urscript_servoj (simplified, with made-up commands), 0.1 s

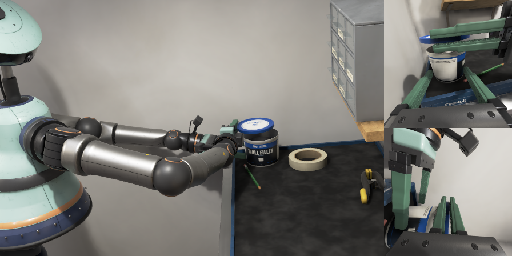R joints 68 68 -84 96 50 16 119, 606 -253 967, 81 58 -1, 1 1 100, 9. L joints 65 -18 -76 35 118 -3 120, 614 -275 887, 57 -80 -16, -81 -58 0, 80. Torso joints 261. Camera -480 -1430 1580, 57 74 -35, 75 -65 -12
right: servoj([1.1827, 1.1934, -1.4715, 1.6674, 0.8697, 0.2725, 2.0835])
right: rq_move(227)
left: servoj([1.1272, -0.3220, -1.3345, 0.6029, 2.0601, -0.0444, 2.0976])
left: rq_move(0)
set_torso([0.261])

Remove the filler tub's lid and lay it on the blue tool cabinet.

right: servoj([1.1769, 1.1916, -1.4696, 1.6646, 0.8713, 0.2757, 2.0788])
right: rq_move(254)
